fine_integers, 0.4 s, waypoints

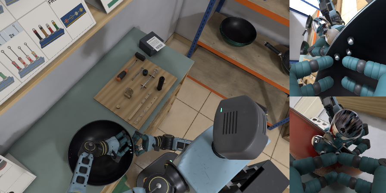R 310 175 66, 44 84 32, 59 -54 60, 0, tips 19 -8 108, 19 7 108, -19 6 110, -19 -7 113. L 314 177 71, -23 -82 -52, -28 57 -78, 12, tips 19 14 109, 19 -14 109, -19 -14 109, -19 14 109. Base. Camera 105 348 1090, 32 -34 -88, -60 -80 9
31033,17539,6552,-10457,-12863,-22710,0,1858,-817,10819,1857,728,10846,-1857,561,11026,-1857,-702,11342,31393,17680,7118,2043,-24704,13089,1181,1856,1386,10882,1857,-1415,10907,-1857,-1416,10910,-1857,1389,10874,0,0,0

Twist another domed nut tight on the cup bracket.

31047,17534,6571,-10469,-12865,-22700,0,1858,-579,10716,1857,236,10501,-1857,359,10905,-1857,-473,11231,29907,18652,6105,11453,-19016,5518,1180,1856,1374,10874,1857,-1457,10953,-1857,-1336,10910,-1857,1335,10875,4,-10,0
